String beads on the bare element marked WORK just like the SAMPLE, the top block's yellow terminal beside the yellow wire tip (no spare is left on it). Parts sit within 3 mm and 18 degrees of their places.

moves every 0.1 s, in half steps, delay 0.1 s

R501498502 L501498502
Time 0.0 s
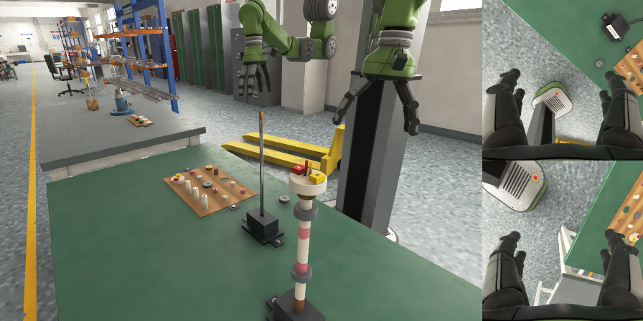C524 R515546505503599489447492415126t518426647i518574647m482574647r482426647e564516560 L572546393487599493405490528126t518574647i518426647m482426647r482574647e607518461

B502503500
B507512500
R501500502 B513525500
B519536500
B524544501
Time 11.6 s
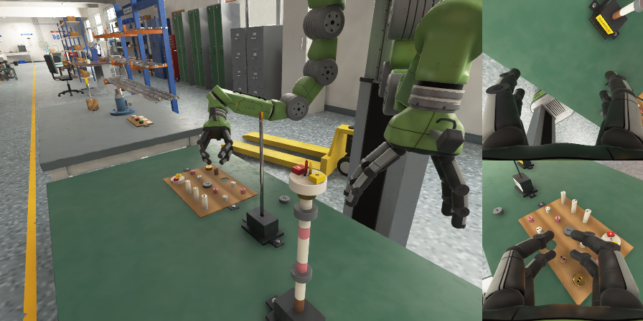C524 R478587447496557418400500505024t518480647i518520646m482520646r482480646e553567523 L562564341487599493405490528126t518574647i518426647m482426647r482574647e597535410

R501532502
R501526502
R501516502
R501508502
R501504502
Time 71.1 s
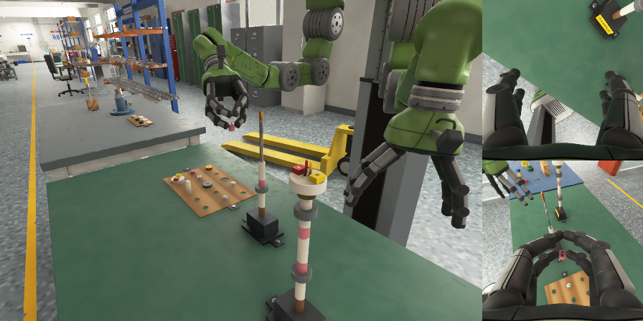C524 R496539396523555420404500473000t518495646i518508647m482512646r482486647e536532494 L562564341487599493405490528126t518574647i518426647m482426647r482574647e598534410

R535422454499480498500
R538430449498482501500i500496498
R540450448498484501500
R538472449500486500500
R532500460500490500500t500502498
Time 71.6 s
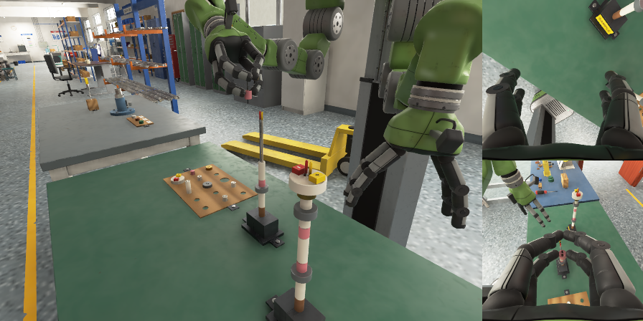C524 R505521384536555425410500457000t518495646i518508646m482512646r482486647e532514482 L562564341487599493405490528126t518574647i518426647m482426647r482574647e598534410

R522516473498494501500
R509520489
R504514499t500503499
hold
hold
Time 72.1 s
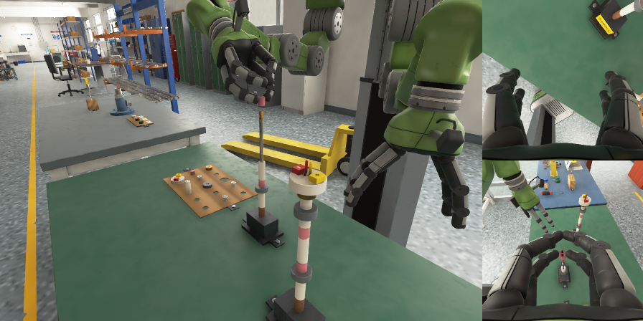C524 R511523375541555427413500451000t518495646i518508646m482512646r482486647e533512477 L562564341487599493405490528126t518574647i518426647m482426647r482574647e598534410

hold
hold
R500504503500498500500
R498508504500494500500
R498508504t500502499
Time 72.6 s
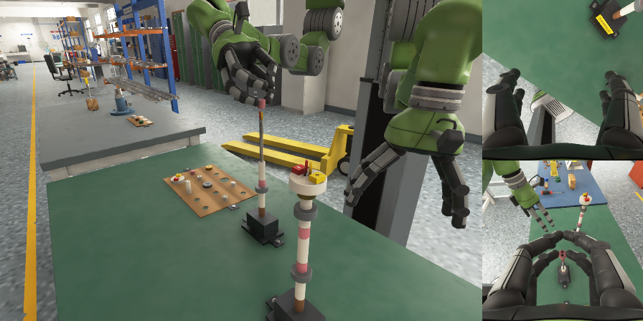C524 R511524375541555427413500450000t518495646i518508646m482512646r482486647e533512477 L562564341487599493405490528126t518574647i518426647m482426647r482574647e598534410

R501508504
R503506503
R503508503
R503524503
R503540503
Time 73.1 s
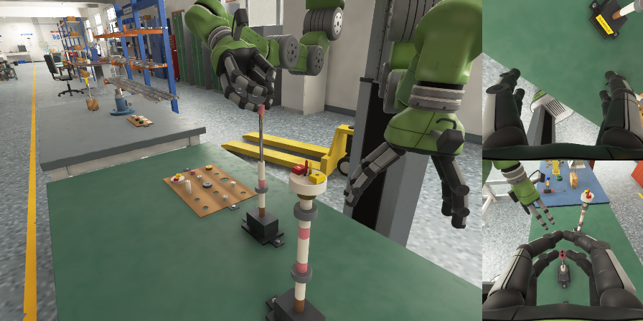C524 R510527375543555428414500449000t518495646i518508646m482512646r482486647e532513477 L562564341487599493405490528126t518574647i518426647m482426647r482574647e598534410

R503558503
R501572504
R500574503
R500566503
R503546503
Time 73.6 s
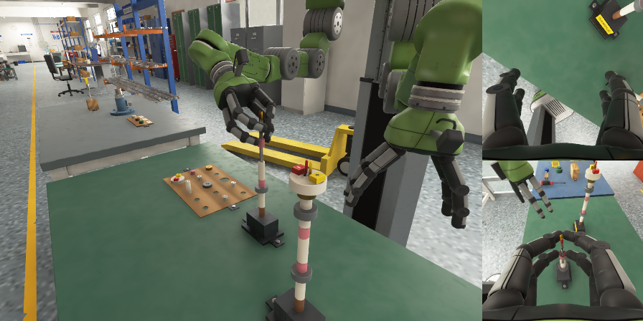C524 R510545375543555428414500449000t518495646i518508646m482512646r482486647e533521478 L562564341487599493405490528126t518574647i518426647m482426647r482574647e598534410

R503528503
R503514503
R503508503
hold
hold
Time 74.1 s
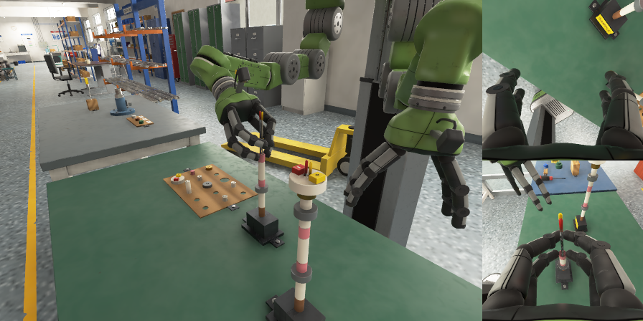C524 R511551375543555428414500449000t518495646i518508646m482512646r482486647e534525479 L562564341487599493405490528126t518574647i518426647m482426647r482574647e598534410

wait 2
Ri500497499
Rt500497500i500502500m500498500r500502499
Rt500489500i500509500m500504500r500497499
Rt500485500i500513500m500507500r500494499
Ri500511501m500507500r500494500
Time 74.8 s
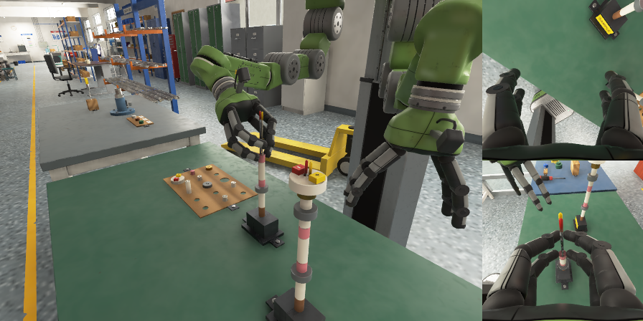C524 R511551375543555428414500449004t518490646i518510646m482514647r482485646e534525479 L562564341487599493405490528126t518574647i518426647m482426647r482574647e598534410

Rr500496501
R500498506m500502500
R493498516
R486500530t500501501i500499500
R478504551500502500500
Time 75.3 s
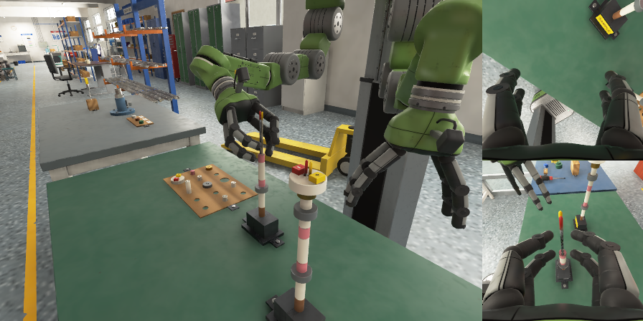C524 R510551376543555428414500449026t518479646i518521647m482520647r482480647e534526480 L562564341487599493405490528126t518574647i518426647m482426647r482574647e598534410

R473506567500506500500t500501500
R475518579500512500500
R475530585500518500500
R465538585499522498500
R451538581499522498500
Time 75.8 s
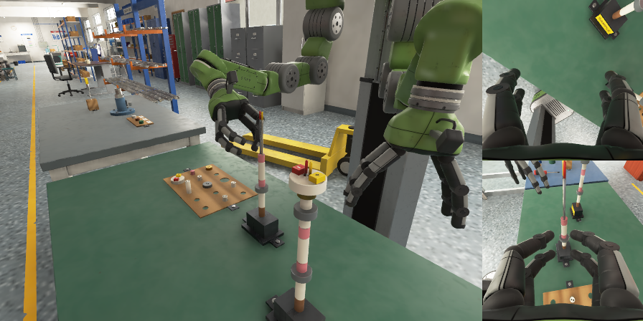C524 R503555394535555425410499457024t518480646i518520647m482520646r482480647e537536493 L562564341487599493405490528126t518574647i518426647m482426647r482574647e598534410

R443540578502522499500
R440542575502524499500
R440542575500524500500
R442540576500524500500
R442538576501524502500
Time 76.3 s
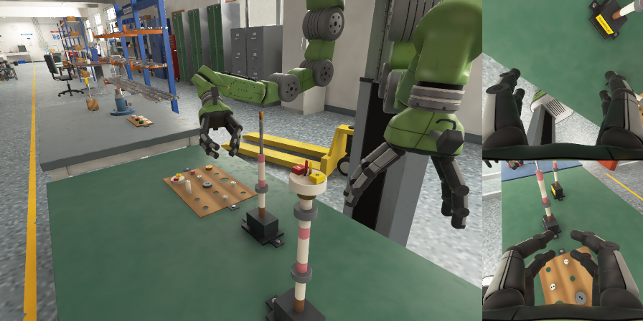C524 R489566413520555419403500476024t518480646i518520647m482520646r482480647e540545507 L562564341487599493405490528126t518574647i518426647m482426647r482574647e598534410

R442540576501524502500
R442540573500524500500
R446542570500524500500
R459544554500520500500
R473542536501514502500
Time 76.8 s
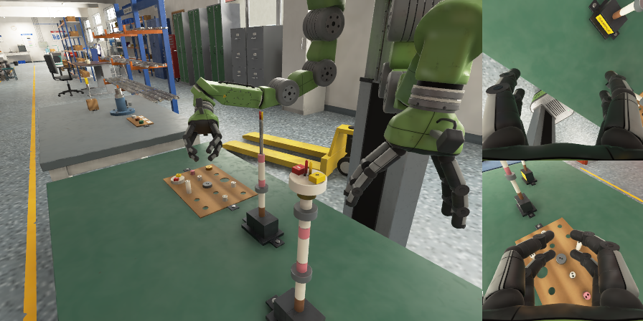C524 R470578434500555417400500500024t518480646i518520647m482520646r482480647e541551516 L562564341487599493405490528126t518574647i518426647m482426647r482574647e598534410

R487530519501508502500
R497520508
R500510503
hold
hold
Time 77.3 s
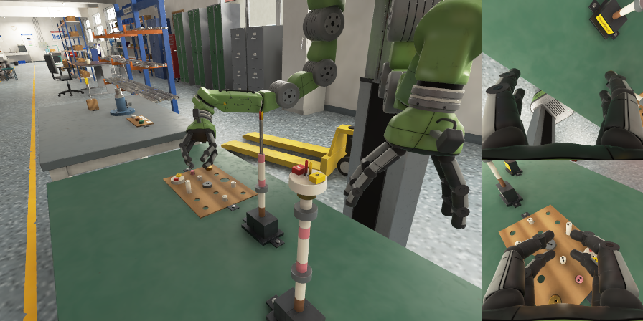C524 R466586439494555417400500507024t518480646i518520647m482520646r482480647e542553518 L562564341487599493405490528126t518574647i518426647m482426647r482574647e598534410

hold
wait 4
R501508502
R501518502
R501526502
R501528502
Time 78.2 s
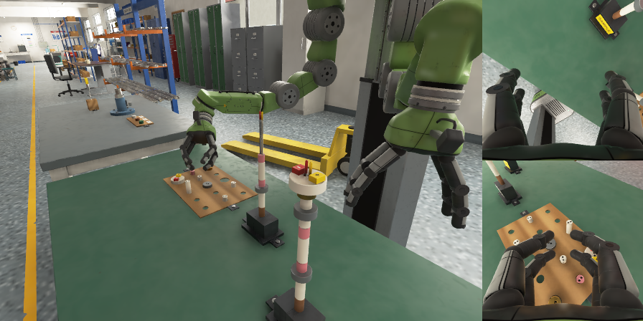C524 R466588439494556417400500507024t518480646i518520647m482520646r482480647e542554518 L562564341487599493405490528126t518574647i518426647m482426647r482574647e598534410

R501528502
R501520502
R501514502
R501508502
hold
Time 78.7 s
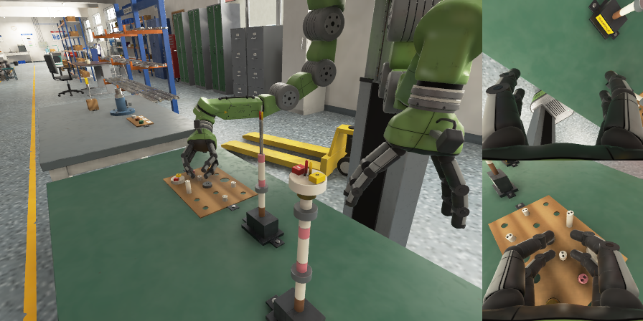C524 R466594439494556417400500507024t518480646i518520647m482520646r482480647e542555518 L562564341487599493405490528126t518574647i518426647m482426647r482574647e598534410

hold
Rt500502500i500497500m500498500r500503500
Rt500505500i500495500m500495500r500506500
Ri500495500
Rt500505500i500494500m500495500r500506500
Rt500505500i500494500m500495500r500506500
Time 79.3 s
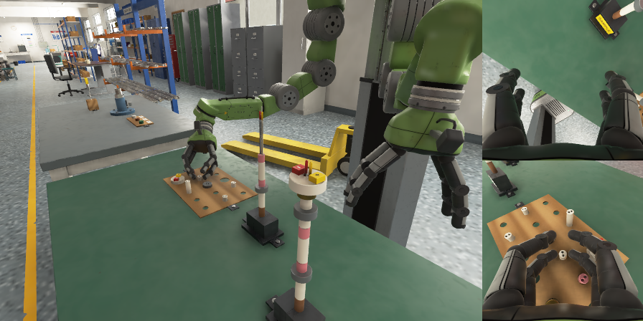C524 R466595439494556417400500507017t518483646i518516647m482517646r482483647e542555518 L562564341487599493405490528126t518574647i518426647m482426647r482574647e598534410

Rt500505500i500494500m500495500r500506500
Rt500505500i500494500m500500499r500501499
Rt500505500i500494500m500500499
Rt500505500
Rt500500499i500498499m500498500r500503499
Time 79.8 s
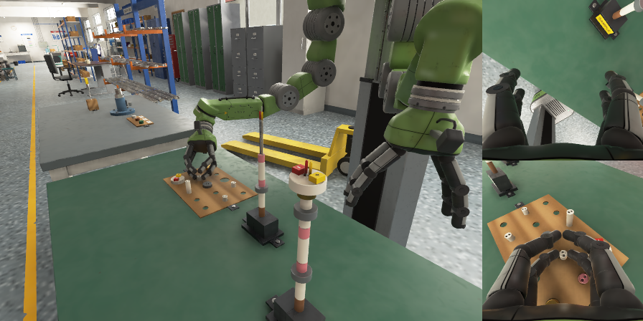C524 R466595439494556417400500507000t518492646i518507647m482515647r482487647e542555518 L562564341487599493405490528126t518574647i518426647m482426647r482574647e598534410

R501496502t500503498i500493496m500493498r500508497
R501484502t500502498i500494497m500494498r500507498
R503470503
R503450500500498500500t500502499i500496498
R506434495500496500500
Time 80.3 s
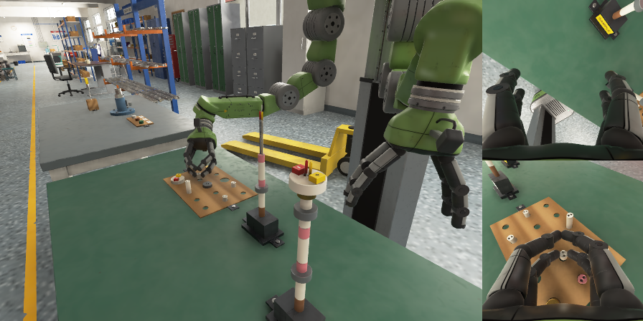C524 R466592439494556417400500507000t518492646i518505646m482514647r482488646e542555518 L562564341487599493405490528126t518574647i518426647m482426647r482574647e598534410

R514424480498492501500
R525422465500490500500
R533420453500488500500
R540422445499488498500
R543426442499488498500
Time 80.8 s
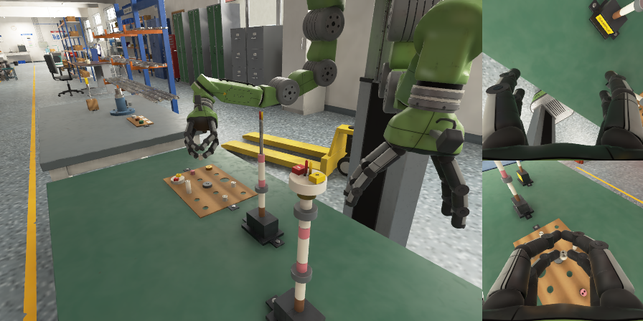C524 R471572432500556417400500500000t518492646i518505646m482514647r482488647e541549515 L562564341487599493405490528126t518574647i518426647m482426647r482574647e598534410

R543426440500488500500
R543428440500488500500
R543428440500488500500
R543428442499488498500
R544428441497488500500
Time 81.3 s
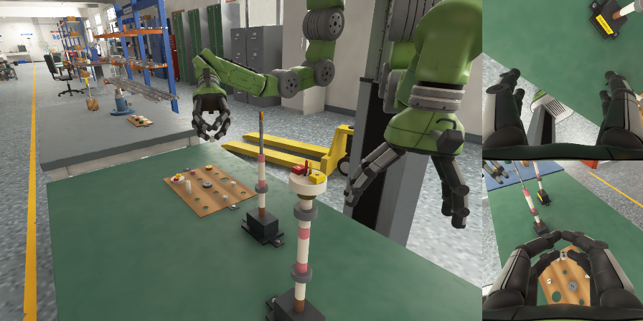C524 R483553415509556417401500490000t518492646i518505646m482514647r482488647e540540507 L562564341487599493405490528126t518574647i518426647m482426647r482574647e598534410

R543426440498488501500
R544428441500488500500
R544428441500490500500
R544430441500490500500
R545432438500488500500
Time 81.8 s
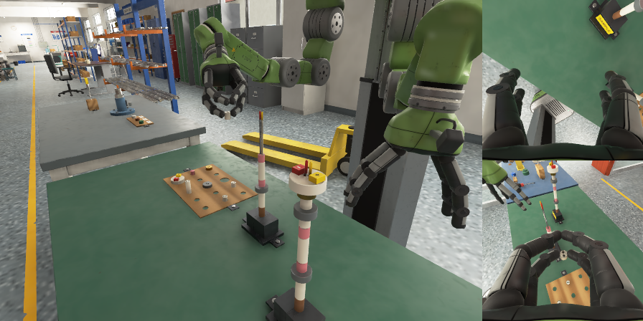C524 R494535399517555419402500480000t518492646i518505646m482514647r482488647e537529496 L562564341487599493405490528126t518574647i518426647m482426647r482574647e598534410

R546438437498488501500
R548450436497490500500
R546468437499492498500
R538494452500494500500
R525516471498496501500i500497498
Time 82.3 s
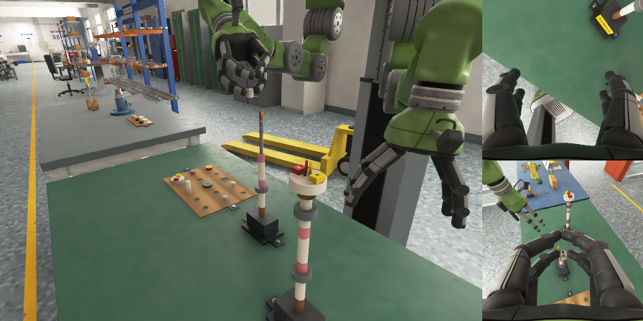C524 R507520380526556421405501469000t518492646i518505646m482514647r482488647e537516483 L562564341487599493405490528126t518574647i518426647m482426647r482574647e598534410

R512522487
R504514499
R501508504
Ri500496499
hold
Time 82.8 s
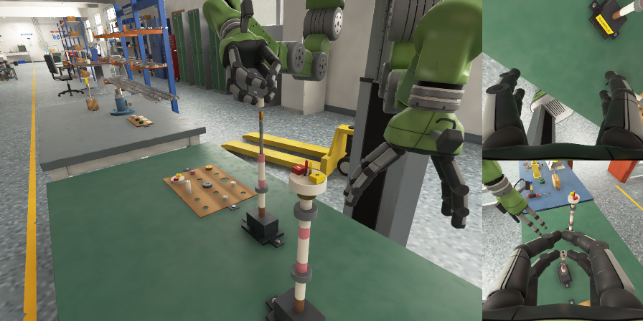C524 R510524375528555421406500467000t518492646i518505646m482514647r482488647e538517481 L562564341487599493405490528126t518574647i518426647m482426647r482574647e598534410

hold
R503502503
R504506502
R504506502
R503506503
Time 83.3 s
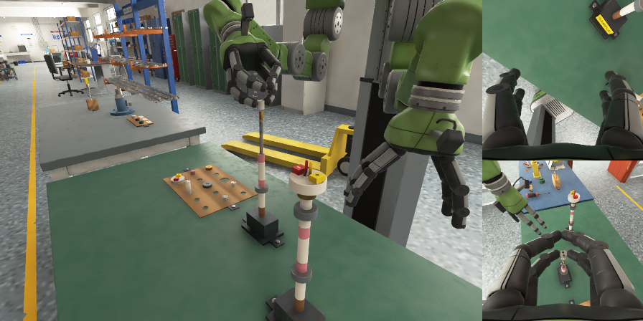C524 R511525375527555421406500467000t518492646i518505646m482514647r482488647e538518481 L562564341487599493405490528126t518574647i518426647m482426647r482574647e598534410

R501508504
R501512504
R503524503
R503540503
R503558503
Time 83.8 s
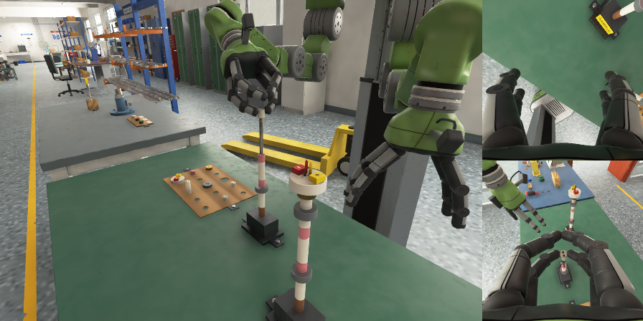C524 R511530375527555421406500467000t518492646i518505646m482514647r482488647e539520481 L562564341487599493405490528126t518574647i518426647m482426647r482574647e598534410

R500570503500502500500
R500566503
R503554503
R503534503
R503514503
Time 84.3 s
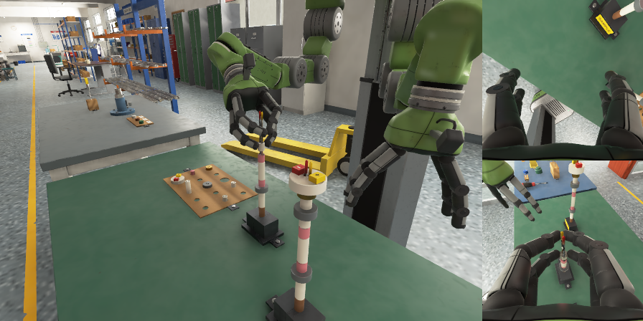C524 R511546375527555421405500468000t518492646i518505646m482514647r482488647e541529483 L562564341487599493405490528126t518574647i518426647m482426647r482574647e598534410

hold
hold
R501498502
hold
hold
Rm500495498r500505498
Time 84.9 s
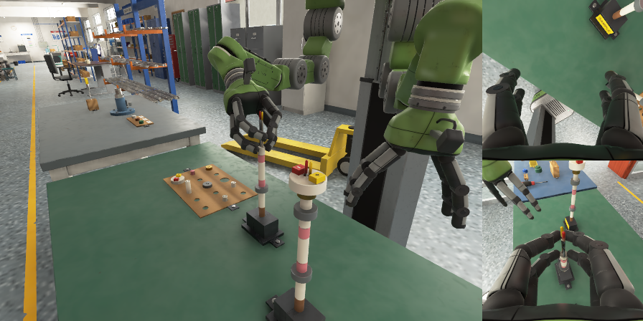C524 R511547375527555421405500468000t518492646i518505646m482514647r482488647e541530484 L562564341487599493405490528126t518574647i518426647m482426647r482574647e598534410

Rt500493503i500506502m500504502r500496502
Rt500470508i500524506m500523506r500475506
Rt500453505i500548505m500546503r500460504
Rt500451499i500553500m500549498r500454500
Rt500467495m500535495r500463495
Rt500480494i500526494m500519495r500475494
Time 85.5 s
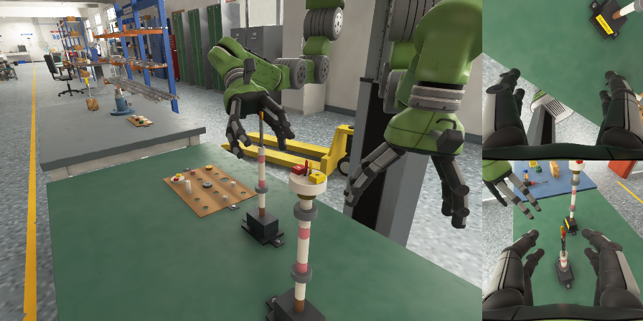C524 R511547375527555421405500468086t518446652i518548653m482555651r482451652e541530484 L562564341487599493405490528126t518574647i518426647m482426647r482574647e598534410

Rr500487496
Rt500495498
hold
Rm500499500r500501500
R498498510t500512500i500494500m500494500r500506500
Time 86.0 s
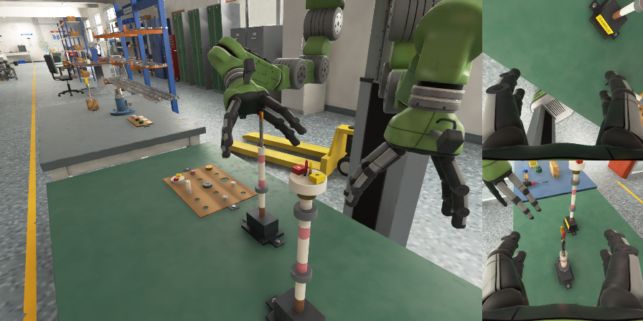C524 R511547375527555421405500468126t518426646i518573647m482573647r482427647e541530484 L562564341487599493405490528126t518574647i518426647m482426647r482574647e598534410

R495498522t500513500i500489500m500488500r500512500
R491500539t500511500i500489500m500489500r500511500
R486502554t500507500i500490500m500489500r500511500e500522531
R486508567500504500500t500506500i500490500m500489500r500511500e507532542
R490518572500510500500t500505500i500490500m500489500r500511500e520538551
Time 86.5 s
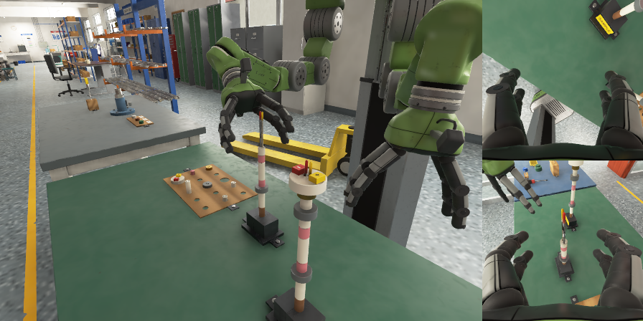C524 R509548382526555421405500468104t518440647i518560647m482559647r482441647e541533488 L562564341487599493405490528126t518574647i518426647m482426647r482574647e598534410

R485528571500514500500t500505500i500490500m500489500r500511500e521538553
R469538569500516500500t500507500i500489499m500489496r500511496e516536549
R454546563500518500500t500508499i500489494m500489491r500511491e508534540 Le499500498
R444550558502518499500t500508500i500489489m500488486r500512486
R440550559502518499500t500508496i500488486m500489488r500511488
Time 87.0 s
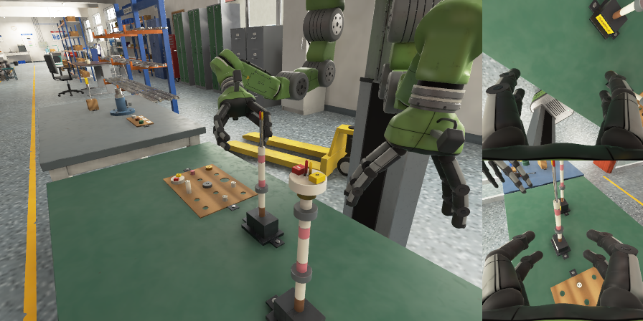C524 R501556401515555418402499481076t518451647i518543645m482540643r482459643e546543502 L562564341487599493405490528126t518574647i518426647m482426647r482574647e598534410

R440548559500520500500t500509492i500489489m500491492r500509492
R442550558500520500500t500509489i500497494m500497497r500503497
R442548558498520501500t500512488i500498498m500497499r500503499
R440548556498520501500t500510492i500498500
R445550552500518500500t500503501i500496499m500496499r500504499
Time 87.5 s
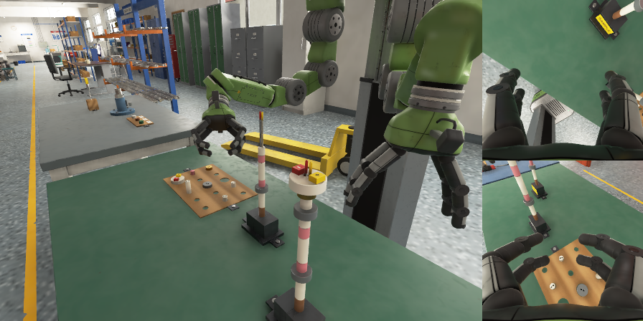C524 R484570416501555416400500499048t518467635i518530631m482529630r482471631e547550510 L562564341487599493405490528126t518574647i518426647m482426647r482574647e598534410

R455548543500516500500t500498505i500491498m500492498r500508498
R471544530501514502500t500497500i500499500m500500501r500500501
R484536519501510502500t500502496r500498501
R494522508m500504501r500496501
R500512503
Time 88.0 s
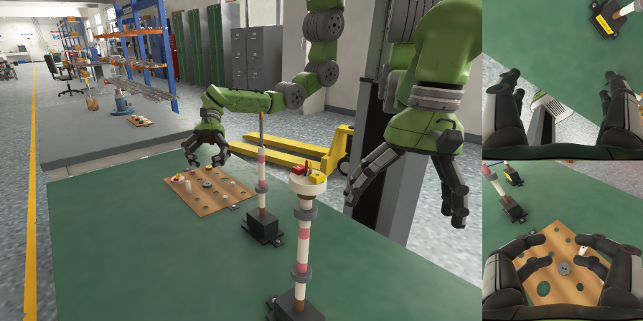C524 R473582426490555417401500512040t518470633i518525630m482525631r482475630e547554514 L562564341487599493405490528126t518574647i518426647m482426647r482574647e598534410

Rt500503499i500499500m500500499r500501500
Rt500501499i500501500m500501500r500499500
hold
Ri500501500r500499500e500488500
R501504502
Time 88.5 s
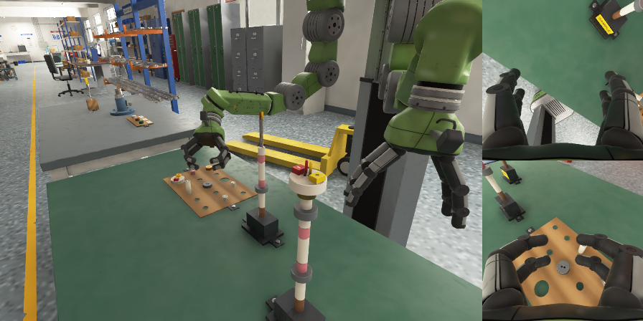C524 R473584426489555417401500513039t518473630i518527630m482527631r482473631e547554515 L562564341487599493405490528126t518574647i518426647m482426647r482574647e598534410

R501514502
R503526503
R501530502
R501536502
R501534502
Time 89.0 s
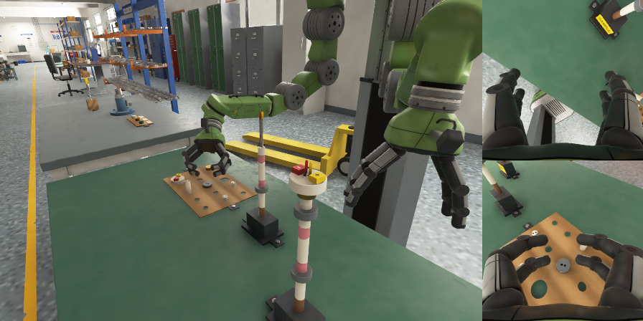C524 R473590425489555417401500513039t518473630i518527630m482527631r482473631e547554515 L562564341487599493405490528126t518574647i518426647m482426647r482574647e598534410

R501530504
R501524504t500501500m500499500r500501500
R501516502t500505500i500495500m500495500r500505500
R501506502
R501502502i500495500m500495500r500505500
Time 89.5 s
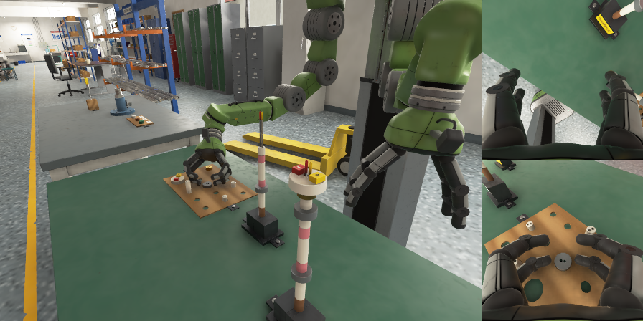C524 R473597426489555417401500513034t518476630i518525630m482525631r482475631e547556515 L562564341487599493405490528126t518574647i518426647m482426647r482574647e598534410

Rt500502500i500495500m500495500r500505500
Ri500495500m500495500r500505500
Rt500502500i500495500m500495500r500505500
Rt500503501i500495501m500500499r500500499
Rt500504500i500495500m500501499r500499499
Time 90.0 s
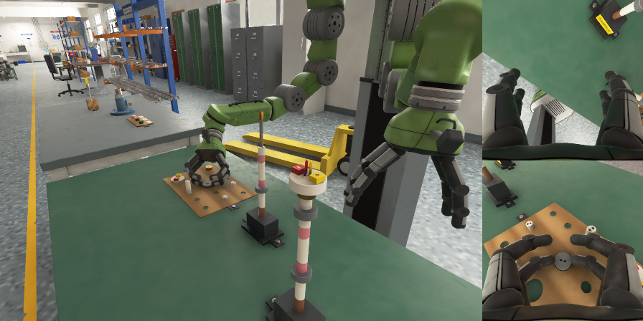C524 R473597426489555417401500513023t518479630i518517630m482520631r482480631e547556514 L562564341487599493405490528126t518574647i518426647m482426647r482574647e598534410

Rt500504500i500495500
Rt500504500i500495500
Rt500504500i500495500
Rt500503500i500495500
Rt500503500i500495500
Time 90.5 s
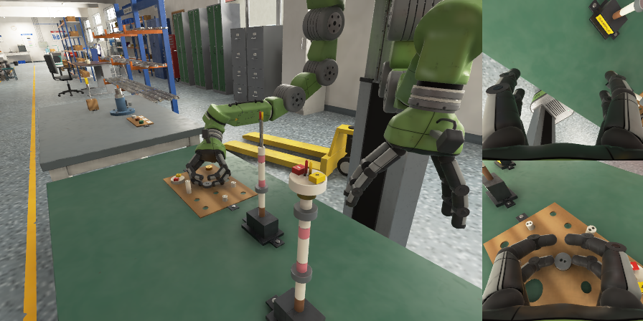C524 R473597425489555417401500513009t518486631i518510631m482521630r482479630e547556514 L562564341487599493405490528126t518574647i518426647m482426647r482574647e598534410

Rt500503500i500495500
Rt500503500
Rt500503500
Rt500503500
Rt500503500
Rt500503500
Rt500503499
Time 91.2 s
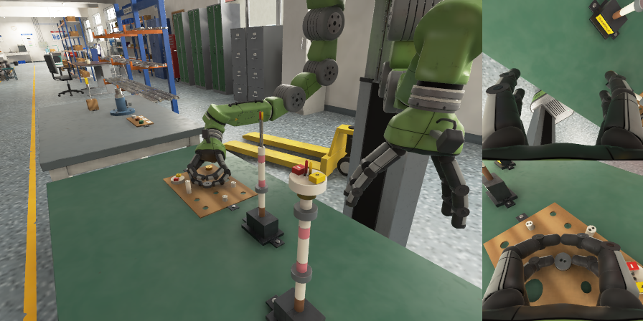C524 R473597426489555417401500513000t518492631i518505631m482521630r482479630e547556514 L562564341487599493405490528126t518574647i518426647m482426647r482574647e598534410

Rt500504499
hold
Rt500499499i500498499m500499500r500501500
Rt500500498i500495497m500497499r500503499
hold
Rm500497499r500503499
R503490503
R503476503
R501456502500502500500
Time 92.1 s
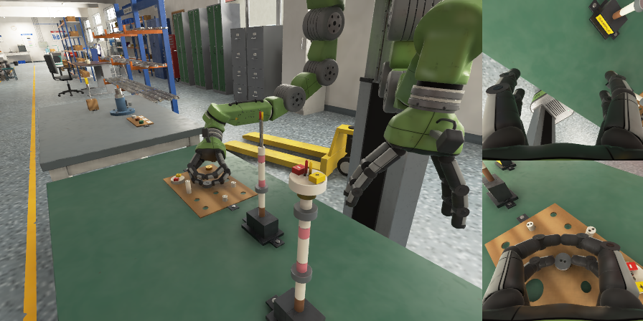C524 R473596426489555417401500513000t518492630i518504630m482520630r482480630e547556515 L562564341487599493405490528126t518574647i518426647m482426647r482574647e598534410

R503438497500506500500
R512424487500510500500
R522414473500514500500
R529410460500516500500
R535414452500516500500
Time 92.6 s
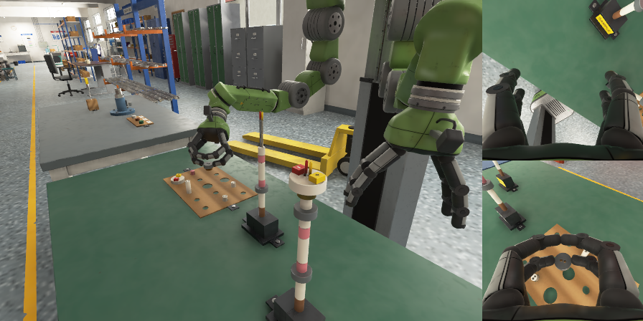C524 R476577421482556419402500522000t518492630i518504630m482520630r482480630e551553514 L562564341487599493405490528126t518574647i518426647m482426647r482574647e598534410

R537416448499516498500
R538418446497516500500
R538418446498516501500t500501499i500497498
R540420445500516500500
R540418445500516500500
